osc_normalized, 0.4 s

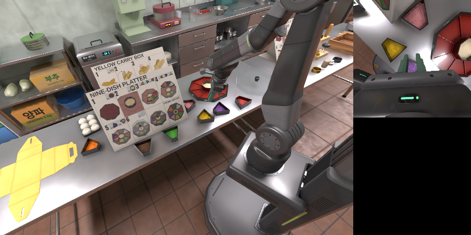R 410 -119 102, 24 10 -97, 53 -84 5, 20. Base. Camera 95 496 670, 47 -51 -72, -78 -63 -7

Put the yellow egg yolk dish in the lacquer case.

[-0.239, 0.390, -0.103, 0.069, -0.013, 0.351, 0.64, 0.000, 0.000, 0.000]
